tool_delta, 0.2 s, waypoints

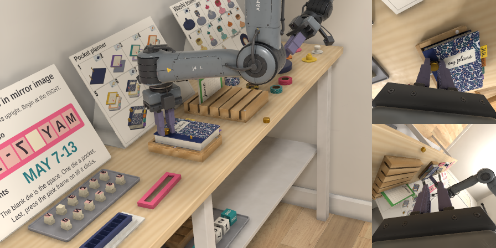R 265 598 1730, -59 40 -70, 49 -50 -71, 20. L -118 704 1462, 0 100 0, 88 0 47, 20. Base. Camera 770, -4 43 90, 100 9 0

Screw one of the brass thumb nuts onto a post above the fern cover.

R500500500 L501501501500500539511 B500500500
